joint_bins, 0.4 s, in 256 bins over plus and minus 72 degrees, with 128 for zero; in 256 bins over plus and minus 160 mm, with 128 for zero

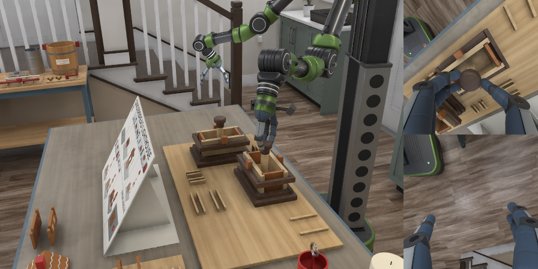R joints 18 38 40 -13 -115 -19, 569 -398 -15, 0 0 -100, 100 0 0, 126, tips 0 -75 146, 12 74 147, -12 74 147. L joints 50 35 76 -7 -73 -170, 482 723 165, -2 -3 -100, 49 87 -4, 33, tips 0 25 145, 12 -25 146, -12 -24 146. Torso joints 813. Base. Camera 680 1739 699, -1 -90 -44, -100 3 -4

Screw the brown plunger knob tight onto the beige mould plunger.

128 128 128 128 128 128 255 128 128 128 128 128 128 128 128 128 127 129 127 124 128 135 59 128 130 129 128 125 129 128 126 129 128 128 128 128
